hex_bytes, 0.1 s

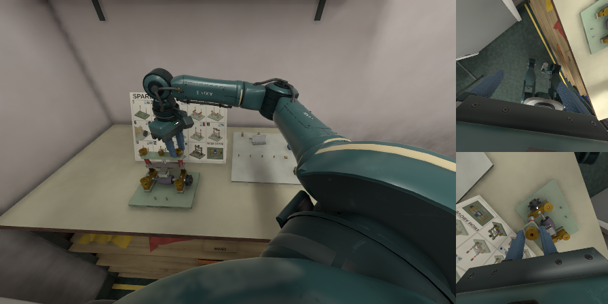R -169 320 392, -1 100 0, -42 0 -91, 31. L -316 163 1, 0 100 0, 74 0 67, 110. Base. Head -42 40. Camera 1327, 0 64 77, 100 0 0

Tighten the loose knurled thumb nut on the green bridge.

8008008007FC8007EAB7B800800800800800800000800800800800800
